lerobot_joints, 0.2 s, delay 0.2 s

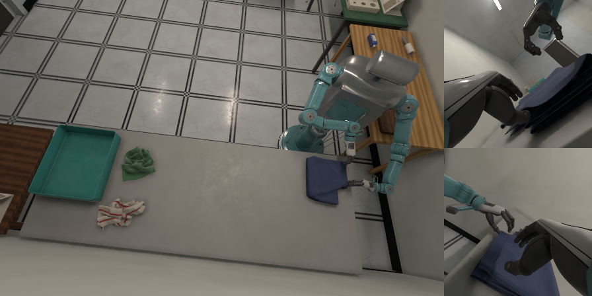R joints 73 4 -96 113 14 -85 97, 392 129 938, 17 25 -95, 93 28 23, 46, tips 15 16 124, 21 77 125, 4 77 125. L joints 32 36 -27 55 140 -71 -108, 515 225 865, 28 -74 -61, -22 57 -79, 34, tips 15 -22 124, 21 -70 125, 4 -72 125. Torso joints 323. Base. Camera 1213 -471 2195, -37 -12 -92, -44 89 6
{"right_j1.pos": 72.8, "right_j2.pos": 4.2, "right_j3.pos": -96.2, "right_j4.pos": 113.1, "right_j5.pos": 14.1, "right_j6.pos": -85.0, "right_j7.pos": 96.7, "right_grip.pos": 48, "right_thumb_x.pos": 14.8, "right_thumb_y.pos": 16.5, "right_thumb_z.pos": 124.2, "right_index_x.pos": 21.5, "right_index_y.pos": 77.5, "right_index_z.pos": 125.2, "right_middle_x.pos": 4.0, "right_middle_y.pos": 77.3, "right_middle_z.pos": 125.3, "left_j1.pos": 32.1, "left_j2.pos": 35.9, "left_j3.pos": -27.5, "left_j4.pos": 55.2, "left_j5.pos": 139.6, "left_j6.pos": -71.3, "left_j7.pos": -108.0, "left_grip.pos": 36, "left_thumb_x.pos": 15.3, "left_thumb_y.pos": -22.1, "left_thumb_z.pos": 124.2, "left_index_x.pos": 20.9, "left_index_y.pos": -70.5, "left_index_z.pos": 125.3, "left_middle_x.pos": 4.4, "left_middle_y.pos": -72.4, "left_middle_z.pos": 125.2, "t1.pos": 323.4, "forward.pos": 0.0, "left.pos": 0.0, "turn_left.pos": 0.0}

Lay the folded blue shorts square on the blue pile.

{"right_j1.pos": 72.8, "right_j2.pos": 4.2, "right_j3.pos": -96.2, "right_j4.pos": 113.1, "right_j5.pos": 14.1, "right_j6.pos": -85.0, "right_j7.pos": 96.7, "right_grip.pos": 48, "right_thumb_x.pos": 14.9, "right_thumb_y.pos": 16.2, "right_thumb_z.pos": 124.2, "right_index_x.pos": 21.4, "right_index_y.pos": 77.6, "right_index_z.pos": 125.2, "right_middle_x.pos": 4.1, "right_middle_y.pos": 77.4, "right_middle_z.pos": 125.2, "left_j1.pos": 32.5, "left_j2.pos": 35.0, "left_j3.pos": -28.0, "left_j4.pos": 56.2, "left_j5.pos": 138.3, "left_j6.pos": -69.4, "left_j7.pos": -107.4, "left_grip.pos": 26, "left_thumb_x.pos": 15.4, "left_thumb_y.pos": -28.3, "left_thumb_z.pos": 123.8, "left_index_x.pos": 20.9, "left_index_y.pos": -65.7, "left_index_z.pos": 124.8, "left_middle_x.pos": 4.2, "left_middle_y.pos": -68.2, "left_middle_z.pos": 124.6, "t1.pos": 323.4, "forward.pos": 0.0, "left.pos": 0.0, "turn_left.pos": 0.0}
